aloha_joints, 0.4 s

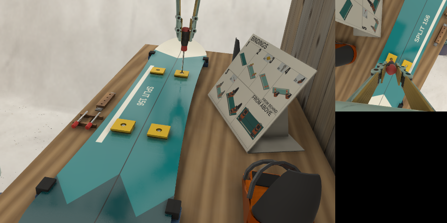R joints 54 41 74 -2 66 112, 545 -739 182, -4 -1 -100, -24 97 0, 32. Torso joints 20. Base. Camera -765 -834 483, 88 10 -46, 14 -99 7
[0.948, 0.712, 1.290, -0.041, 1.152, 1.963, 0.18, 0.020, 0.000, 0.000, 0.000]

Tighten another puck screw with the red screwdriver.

[0.954, 0.727, 1.265, -0.028, 1.177, 2.577, 0.13, 0.020, 0.000, 0.000, 0.000]
